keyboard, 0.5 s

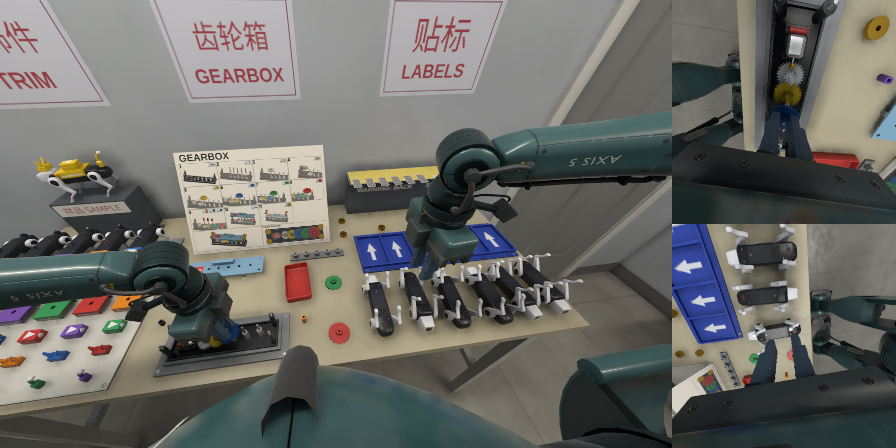R 157 333 253, 0 100 -1, 22 -1 -98, 21. L -228 470 200, 10 99 1, -5 0 100, 13. Base. Head -8 42. Camera 535, 0 67 74, 100 0 0

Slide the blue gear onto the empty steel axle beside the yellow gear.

L> f13 x13
